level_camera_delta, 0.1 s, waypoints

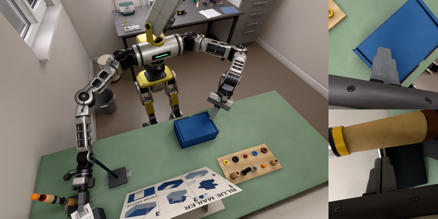R -376 745 30, 11 21 -97, -12 97 20, 0. L 220 648 414, -30 87 -40, -79 0 61, 0. Base. Camera 828, -3 81 58, 100 3 0

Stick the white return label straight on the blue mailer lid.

R497461510501500500499 L500500498500500500500 B500500499
